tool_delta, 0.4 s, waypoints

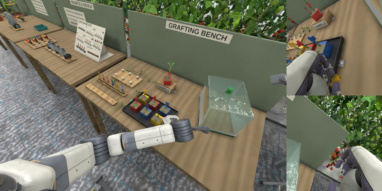R 490 322 305, 27 92 29, 63 -40 67, 20, tips 16 23 106, 17 71 107, 6 44 74, -10 40 66, -21 39 59. L 146 615 359, -4 100 2, -1 2 -100, 6, tips 18 -31 107, 18 -60 107, 6 -44 67, -10 -42 60, -21 -41 54. Base. Head 15 45. Camera 665, 0 71 71, 100 0 0

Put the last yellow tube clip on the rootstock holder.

R500500500500500500501t500500501i500500500m500500500r500500500l500500500 L474463455510566496497t499498499i501504499m500500500r500500499l500500500 B500500500
